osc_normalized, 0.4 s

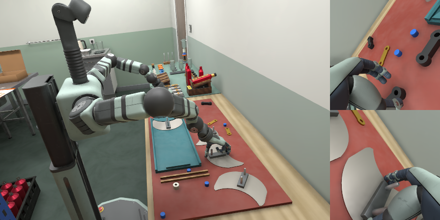R 562 -250 826, 0 0 -100, 99 -12 0, 81, tips 13 -9 103, 20 89 104, 5 89 105, -8 34 56. L 524 342 855, 0 -1 -100, -96 28 0, 38, tips 13 -14 104, 20 -64 105, 6 -64 105, -8 -34 55. Base. Camera 181 -954 1434, 21 88 -43, 96 -28 -10

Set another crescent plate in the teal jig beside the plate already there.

[0.000, 0.000, 0.000, 0.000, 0.000, 0.000, -1.00, 0.000, 0.000, 0.000, 0.000, 0.000, 0.000, 0.000, 0.000, 0.000, 0.000, 0.000, 0.000, 0.054, 0.153, -0.063, 0.000, 0.000, 0.000, 0.06, 0.000, 0.000, 0.000, 0.000, 0.000, 0.000, 0.000, 0.000, 0.000, 0.000, 0.000, 0.000, 0.000, 0.000, 0.000]
